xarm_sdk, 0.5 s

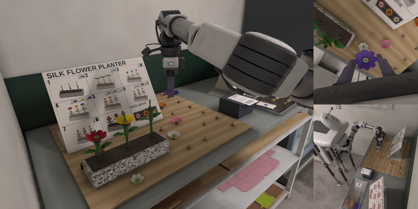R 597 244 201, 0 -1 -100, 77 -64 1, 57. Base. Camera 73 671 443, 75 -52 -40, -58 -81 -4
arm.set_servo_cartesian([597.0, 243.9, 201.4, 179.6, 0.2, 50.5])
arm.set_gripper_position(441)
base.move(0.0, 0.0, 0.0)

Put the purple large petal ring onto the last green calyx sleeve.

arm.set_servo_cartesian([570.7, 342.6, 232.3, 179.9, 0.1, 50.6])
arm.set_gripper_position(432)
base.move(0.0, 0.1, 0.0)
